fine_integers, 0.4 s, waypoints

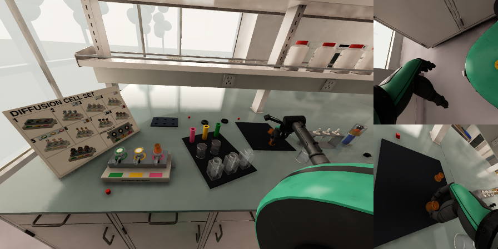R 322 -815 882, 0 0 -100, 40 -92 0, 23, tips 15 27 125, 24 65 126, 6 66 125, -10 40 66, -22 39 60. L 131 312 419, -13 16 -98, -99 7 14, 96, tips 15 12 123, 21 -106 124, 4 -106 125, -13 -107 122, -28 -104 102. Base. Head -32 28. Camera 122 -48 1343, 70 -47 -54, -53 -85 5
32249,-81503,88240,30712,6381,-6,2295,1500,2741,12453,2415,6493,12583,602,6580,12528,-977,4035,6606,-2152,3880,5976,13098,31237,41870,-21133,22834,3265,9600,1505,1203,12307,2108,-10570,12422,399,-10624,12529,-1253,-10689,12155,-2814,-10439,10221,0,0,0,-5578,4897

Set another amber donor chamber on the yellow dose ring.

32318,-81314,89334,30705,6586,39,469,1603,3893,12135,2281,5822,12398,600,6174,12343,-972,4029,6123,-1994,3887,5491,13111,31232,41869,-21134,22833,3264,9600,1501,1201,12308,2111,-10566,12423,400,-10620,12530,-1255,-10689,12155,-2816,-10437,10223,2,0,3,-5578,4897
